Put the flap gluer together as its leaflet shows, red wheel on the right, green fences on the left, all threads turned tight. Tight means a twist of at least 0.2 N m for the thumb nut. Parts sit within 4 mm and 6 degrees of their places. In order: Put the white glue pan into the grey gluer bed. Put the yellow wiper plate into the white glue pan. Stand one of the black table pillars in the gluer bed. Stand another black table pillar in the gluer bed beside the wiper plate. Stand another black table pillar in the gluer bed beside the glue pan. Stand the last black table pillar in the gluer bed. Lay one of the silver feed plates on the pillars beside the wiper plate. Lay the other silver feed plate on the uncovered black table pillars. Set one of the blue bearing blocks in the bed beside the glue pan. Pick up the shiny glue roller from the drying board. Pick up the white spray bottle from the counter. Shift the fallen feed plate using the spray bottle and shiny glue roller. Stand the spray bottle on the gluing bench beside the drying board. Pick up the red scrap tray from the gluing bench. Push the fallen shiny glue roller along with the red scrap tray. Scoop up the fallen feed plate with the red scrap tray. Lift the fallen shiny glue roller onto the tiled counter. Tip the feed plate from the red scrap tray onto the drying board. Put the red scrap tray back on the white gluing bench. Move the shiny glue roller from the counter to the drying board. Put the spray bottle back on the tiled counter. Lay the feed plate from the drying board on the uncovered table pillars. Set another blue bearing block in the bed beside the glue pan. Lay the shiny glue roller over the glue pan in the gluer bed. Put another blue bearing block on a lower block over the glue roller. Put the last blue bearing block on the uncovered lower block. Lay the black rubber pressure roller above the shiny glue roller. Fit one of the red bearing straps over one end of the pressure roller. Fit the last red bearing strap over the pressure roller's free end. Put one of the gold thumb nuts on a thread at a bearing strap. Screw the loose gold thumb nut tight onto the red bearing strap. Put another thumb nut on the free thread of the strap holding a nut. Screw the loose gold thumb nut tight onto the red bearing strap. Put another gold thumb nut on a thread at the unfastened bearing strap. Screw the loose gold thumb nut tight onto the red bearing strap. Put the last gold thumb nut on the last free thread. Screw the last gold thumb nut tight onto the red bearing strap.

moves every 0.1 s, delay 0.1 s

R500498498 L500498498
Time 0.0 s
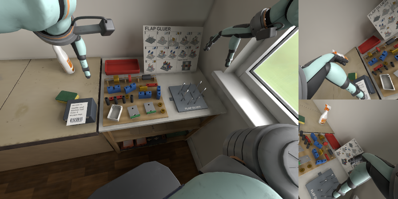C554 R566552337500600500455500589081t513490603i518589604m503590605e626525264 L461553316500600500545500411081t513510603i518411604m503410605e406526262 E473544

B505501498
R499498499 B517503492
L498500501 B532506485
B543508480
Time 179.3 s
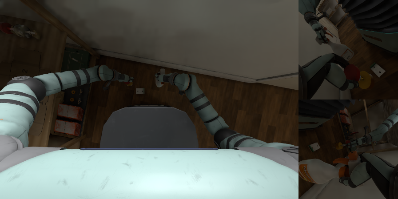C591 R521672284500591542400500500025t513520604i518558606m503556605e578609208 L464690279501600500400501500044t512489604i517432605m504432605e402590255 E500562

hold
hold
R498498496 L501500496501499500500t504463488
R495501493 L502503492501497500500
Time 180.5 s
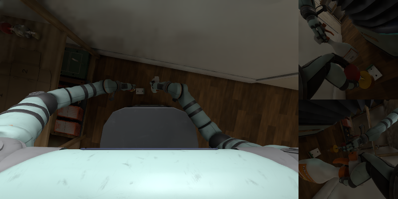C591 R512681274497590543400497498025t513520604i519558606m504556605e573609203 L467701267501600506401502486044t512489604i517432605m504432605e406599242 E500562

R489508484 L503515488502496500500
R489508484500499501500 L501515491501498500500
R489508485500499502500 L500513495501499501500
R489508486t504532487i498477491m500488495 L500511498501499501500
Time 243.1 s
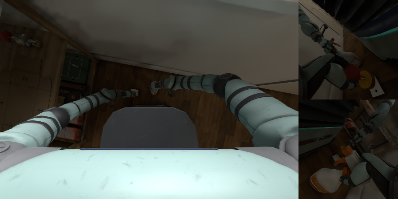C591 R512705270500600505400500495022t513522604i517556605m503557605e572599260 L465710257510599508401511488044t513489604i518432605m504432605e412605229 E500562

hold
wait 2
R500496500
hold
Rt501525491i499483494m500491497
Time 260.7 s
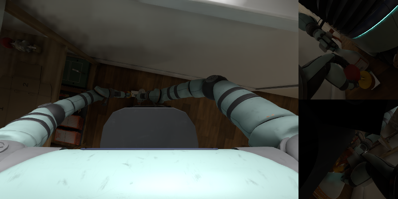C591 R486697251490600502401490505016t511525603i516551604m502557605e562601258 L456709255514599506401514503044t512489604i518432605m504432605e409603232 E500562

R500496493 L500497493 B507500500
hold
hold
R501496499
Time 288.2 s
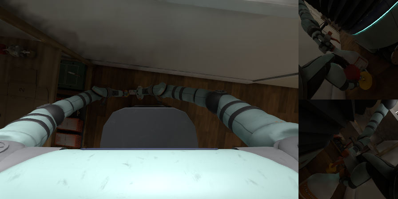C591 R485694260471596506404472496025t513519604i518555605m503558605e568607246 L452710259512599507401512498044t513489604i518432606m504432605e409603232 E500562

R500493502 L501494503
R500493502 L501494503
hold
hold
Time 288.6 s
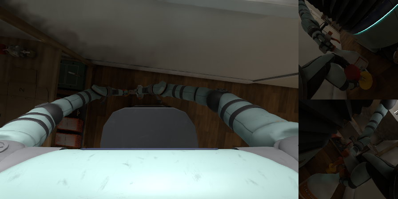C591 R485693262471596506404472496025t513519604i518555605m503558605e569606247 L452709260512599507401512498044t513489604i518432606m504432605e408602233 E500562

Rt506533487m501486493
hold
hold
hold
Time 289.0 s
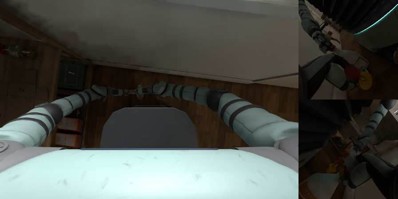C591 R485693262471596506404472496025t514519604i518555605m504557605e569606247 L452709260512599507401512498044t513489604i518432606m504432605e408602234 E500562

hold
R500495501 L501495501
R500494503 L501494502
R500494503 L501494503
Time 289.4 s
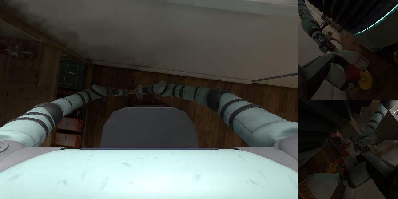C591 R485693262471596506404472496025t514518604i518555605m504557605e569606247 L452708261512599507401512498044t513489604i518432606m504432605e408602234 E500562

R501494503 L501495503
R501493505 L501494505
R501493508 L502493507
R501494509 L502494508
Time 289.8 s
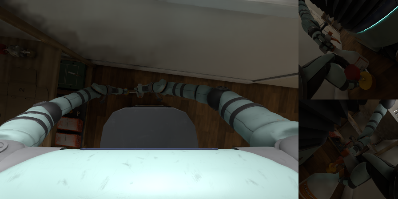C591 R485692265471596505404472496025t514518604i518555605m504557605e569605249 L452708263512599507401512498044t513489604i518432606m504432605e407601235 E500562

R500494509 L502494508
R500495508 L502495507
R501496507 L501496507
R501496505 L501497505
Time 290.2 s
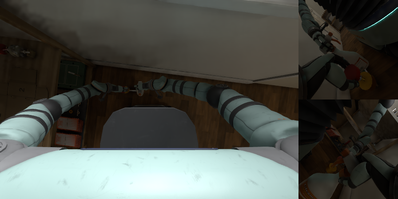C591 R486692268471596505404471496025t514518604i518555605m504557605e568604251 L453707266512599507401512498044t513489604i518432606m504432605e408601237 E500562

R500496503 L502497503
R500496502
R500496502 L501497501
R500496501
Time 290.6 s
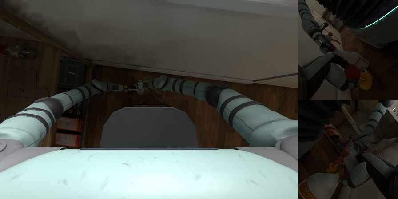C591 R486692270471596505404471496025t514518604i518555605m504557605e567604251 L453707268512599507401512498044t513489604i518432606m504432605e409601238 E500562

Rt503533487
L501496499
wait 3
R501495499 L500496499
R502495499 L499496499
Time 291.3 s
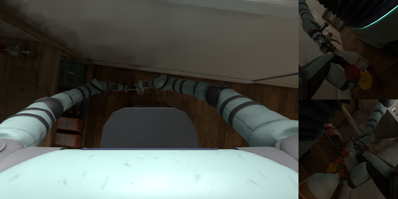C591 R486693270471596505404471496025t514518604i518555605m504557605e567604251 L453707268512599507401512498044t513489604i518432606m504432605e409601239 E500562

R503496500500500501500 L499496500
R504496500 L499497500
R504495499500500501500 L499497499
R503495499 L498496499
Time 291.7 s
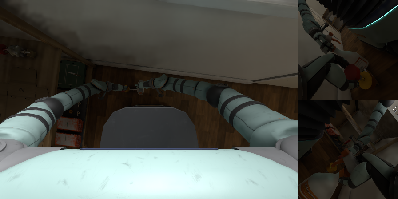C591 R487693270472596505404472496025t514519604i518555605m504557605e568604252 L452707268513599507401513498044t513489604i518432606m504433605e409601239 E500562

R503495500 L498496500
R503496500
R503496500500500500500 L499497500
R504496499 L497497500
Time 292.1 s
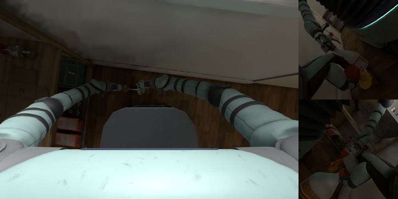C591 R488693271472596505404472496025t514519604i518555605m504557605e569604252 L452707268513599507401513498044t513489604i518432606m504433605e409601239 E500562

R505495499 L495497500
R507496499t501533487 L493497500
R508496499 L493496500
R507496499 L493496500
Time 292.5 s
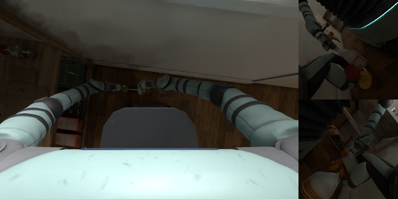C591 R491693270472596505404472496025t515519604i518555605m504557604e571604252 L449707268513599507401514498044t514489604i518432606m504433605e409601239 E500562

R505496499
R502496500 L499497499
hold
hold
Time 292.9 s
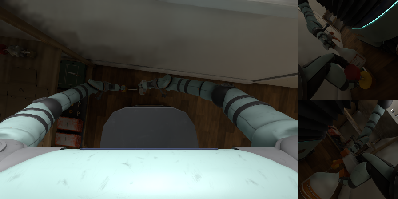C591 R492692270472596505404472496025t514519604i518555605m504557604e573604252 L448707268513599507401514498044t514489604i518432606m504433605e408601238 E500562

L500497500
hold
hold
R500499494501500500500 L498497500
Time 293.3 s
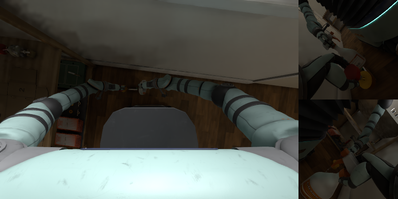C591 R492692270472596505404472496025t514519604i518555605m504557604e572604252 L448707268513599507401514498044t514489604i518432606m504433605e408601238 E500562

R500501489 L495497500
R499502487 L495496500
R499501487501501501500 L495496500
R499501486 L495497500
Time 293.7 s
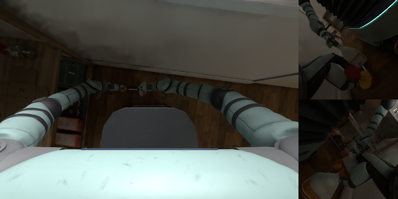C591 R492695266473596506404473496025t514519604i518555605m503557604e572605249 L446707269513599507401514498044t514489604i518432606m504433605e408601239 E500562

R499502487 L494497500
R499502487501500500500 L494497500
R499502487 L495497500
R499502487501500500500 L495497500
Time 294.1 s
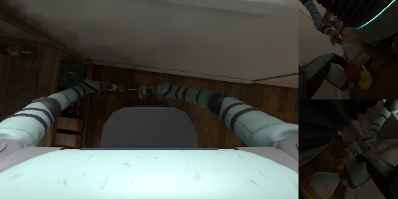C591 R491697260473596507404473497025t514519604i518555605m503557604e571607244 L443707269513599507401514498044t514489604i518432606m504433605e408600239 E500562

R499502488 L495497500
R497501489501500501500 L497497500
R494500491
R492499492
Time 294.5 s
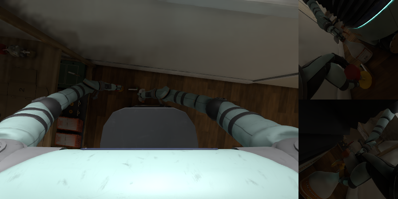C591 R490699255472596508404473497025t514519604i518555605m504557604e569609239 L441707269513599507401514498044t514489604i518432606m504433605e408600239 E500562

R492499492
R493500492
R493500493
R492498496
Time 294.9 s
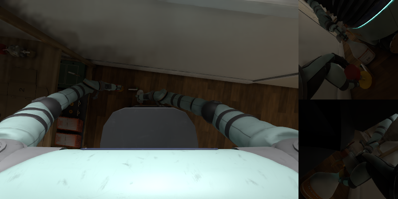C591 R486701252472596508404473496025t514519604i518555605m503557604e565610236 L441707269513599507401514498044t514489604i518432606m504433605e408600239 E500562

R492496499
R492496501
R492497501
R492496500
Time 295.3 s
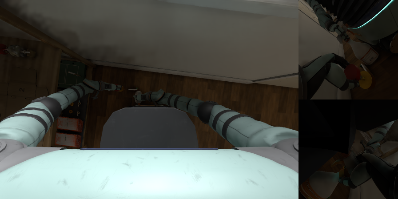C591 R482701252472596508404473497025t514519604i518555605m504557604e561610235 L441707269513599507401514498044t514489604i518432606m504433605e408600239 E500562

R493496501
R496496503
R499496504
R500496505
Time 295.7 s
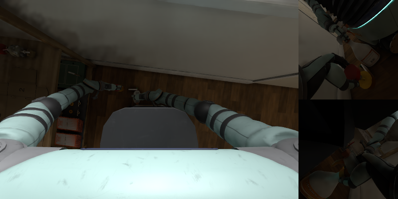C591 R480701253472596508404473497025t514519604i518555605m504557604e558610236 L441707269513599507401514498044t514489604i518432606m504433605e408600239 E500562

R500496505
R501497505t501533487
R501497504
R501496504
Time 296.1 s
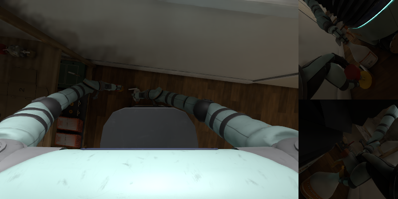C591 R480701255472596508404473496025t513519604i518555605m503557604e557609237 L441707269513599507401514498044t514489604i518432606m504433605e408600239 E500562

R501496505
R501496505
R501496505
R501496505
